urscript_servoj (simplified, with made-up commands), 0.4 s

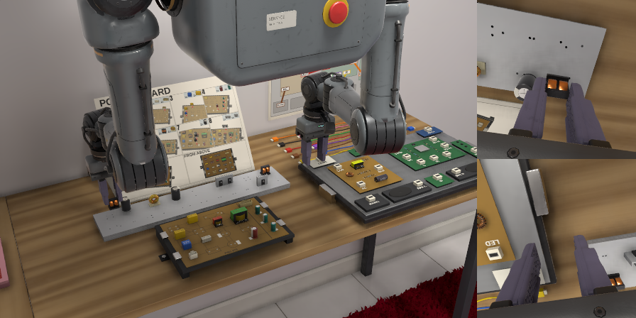R joints -14 -4 19 102 -27 -88 7, 330 -319 93, 0 0 -100, 0 100 0, 39. L joints 3 -2 -5 80 18 -83 -13, 444 221 66, 1 0 -100, 0 100 0, 25. Torso joints 656. Base. Camera -787 451 840, 79 -38 -49, -45 -89 -2
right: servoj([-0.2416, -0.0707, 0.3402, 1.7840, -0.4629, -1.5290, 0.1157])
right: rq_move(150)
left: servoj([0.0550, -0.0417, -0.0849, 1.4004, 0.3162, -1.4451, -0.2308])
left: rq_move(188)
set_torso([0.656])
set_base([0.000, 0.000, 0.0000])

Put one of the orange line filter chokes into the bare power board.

left: servoj([-0.1043, -0.0088, -0.2803, 1.5811, 0.4112, -1.4713, -0.1346])
left: rq_move(254)
